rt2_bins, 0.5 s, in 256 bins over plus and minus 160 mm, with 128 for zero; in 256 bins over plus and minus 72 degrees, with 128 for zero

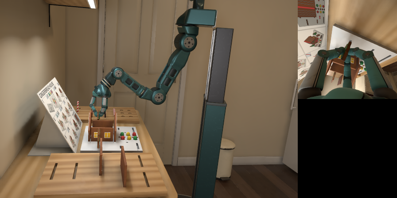R 491 229 94, -2 31 -95, -99 -15 -3, 5, tips 0 -16 153, 7 4 150, -7 4 149. Base. Camera 64 1557 513, 12 -97 -22, -99 -14 7

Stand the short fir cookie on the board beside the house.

0 120 133 125 118 124 140 255 128 128 128 128 128 128 128 128 128 128 128 128
